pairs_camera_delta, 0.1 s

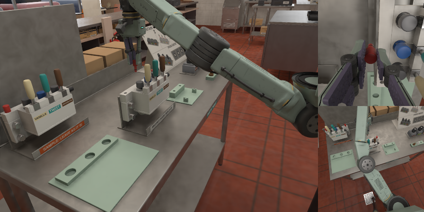R -93 -180 884, 3 88 47, 88 20 -43, 16. Base. Camera 481, -3 -88 -47

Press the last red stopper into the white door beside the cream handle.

position x=-14 y=+32 z=-42 rotation rx=-0.1 ry=+0.1 rz=-0.1 grip=-9 | base forward=+0 left=+0 turn_left=+0.0
